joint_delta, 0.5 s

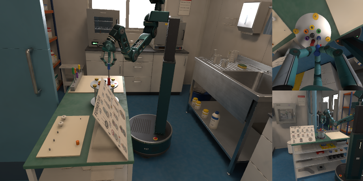R joints -68 56 94 -16 -108 -166, 314 491 297, 2 5 -100, -73 -69 -5, 13, tips 0 -15 151, 11 7 152, -13 8 152. Torso joints 646. Base. Camera -42 1621 655, 12 -90 -43, -99 -16 5

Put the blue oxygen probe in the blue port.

R500472504502523507487t500514492i481489488m518489488
